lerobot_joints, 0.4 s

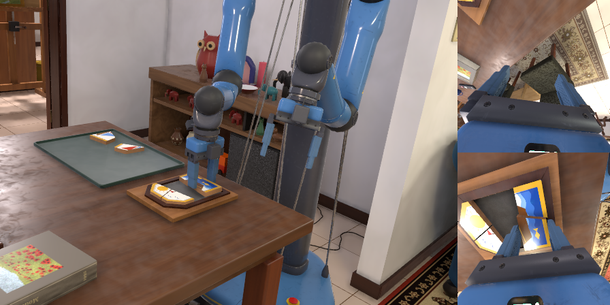R joints -27 14 87 0 -101 -51, 473 -16 42, 0 0 -100, -98 21 0, 56. L joints 4 11 119 0 -110 26, 524 249 203, 34 3 -94, -48 87 -15, 94. Torso joints 688. Base. Camera 1420 685 558, -78 -52 -34, -58 81 10
{"right_j1.pos": -27.0, "right_j2.pos": 13.6, "right_j3.pos": 87.2, "right_j4.pos": -0.1, "right_j5.pos": -100.7, "right_j6.pos": -50.9, "right_grip.pos": 59, "left_j1.pos": 4.3, "left_j2.pos": 10.7, "left_j3.pos": 119.4, "left_j4.pos": -0.1, "left_j5.pos": -110.4, "left_j6.pos": 25.8, "left_grip.pos": 100, "t1.pos": 687.5, "forward.pos": 0.0, "left.pos": 0.0, "turn_left.pos": 0.0}

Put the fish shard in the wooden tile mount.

{"right_j1.pos": -27.4, "right_j2.pos": 13.1, "right_j3.pos": 86.8, "right_j4.pos": 0.0, "right_j5.pos": -99.7, "right_j6.pos": -50.5, "right_grip.pos": 47, "left_j1.pos": 4.2, "left_j2.pos": 10.7, "left_j3.pos": 119.4, "left_j4.pos": -0.1, "left_j5.pos": -110.4, "left_j6.pos": 25.8, "left_grip.pos": 100, "t1.pos": 687.6, "forward.pos": 0.0, "left.pos": 0.0, "turn_left.pos": 0.0}
